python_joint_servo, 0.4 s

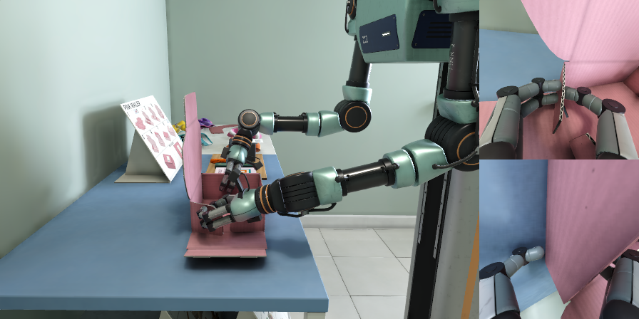R joints -1 0 92 32 -72 -101, 489 -119 23, 32 50 -80, -19 87 47, 40, tips 0 -30 130, 12 29 131, -12 25 130. L joints -15 -7 91 63 -22 22, 522 112 55, 87 -36 -35, -33 -93 14, 0, tips 0 11 130, 12 -5 129, -12 -8 132. Torso joints 787. Base. Camera 434 872 373, 1 -97 -24, -100 -1 0
right.servo_j([-0.013, -0.005, 1.601, 0.552, -1.255, -1.761])
right.gripper.move(0.040)
right.move_thumb(0.000, -0.030, 0.130)
right.move_index(0.012, 0.029, 0.131)
right.move_middle(-0.012, 0.025, 0.130)
left.servo_j([-0.254, -0.123, 1.586, 1.093, -0.392, 0.383])
left.gripper.move(0.000)
left.move_thumb(0.000, 0.011, 0.130)
left.move_index(0.012, -0.005, 0.129)
left.move_middle(-0.012, -0.008, 0.132)
torso.move(0.787)
base.move(0.000, 0.000, 0.000)

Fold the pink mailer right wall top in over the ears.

right.servo_j([-0.012, -0.004, 1.596, 0.555, -1.251, -1.764])
right.gripper.move(0.035)
right.move_thumb(0.000, -0.027, 0.129)
right.move_index(0.012, 0.026, 0.131)
right.move_middle(-0.012, 0.026, 0.131)
left.servo_j([-0.253, -0.122, 1.582, 1.100, -0.392, 0.380])
left.gripper.move(0.027)
left.move_thumb(0.000, 0.024, 0.130)
left.move_index(0.012, -0.020, 0.130)
left.move_middle(-0.012, -0.022, 0.131)
